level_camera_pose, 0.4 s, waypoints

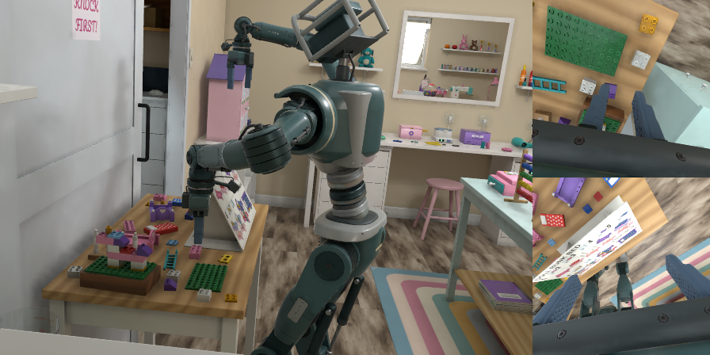R -88 141 1914, 0 100 0, 47 0 88, 110. L -138 483 1259, 0 100 -1, 5 -1 -100, 31. Base. Camera 638, 2 24 97, 100 -8 0
R478535728500600500547500588110 L466621565500600499505499400031 B500500500

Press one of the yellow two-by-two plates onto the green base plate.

L490644557500600499505499400031
